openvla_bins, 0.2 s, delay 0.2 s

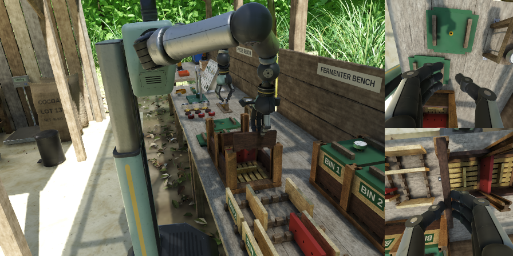R 266 11 1061, 0 91 42, -15 -42 90, 7, tips 0 -14 144, 23 11 147, 0 11 147, -23 11 146. L 197 -184 1663, 8 92 38, 98 -14 12, 24, tips 0 22 145, 23 -20 147, 0 -20 147, -23 -20 147. Base. Camera 690, -8 -92 -38

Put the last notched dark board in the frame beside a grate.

126 130 129 129 128 127 0 128 128 128 128 128 128 128 128 128 128 128 128 128 128 128 128 128 128 48 128 128 128 128 128 128 128 128 128 128 128 128 128 128 128
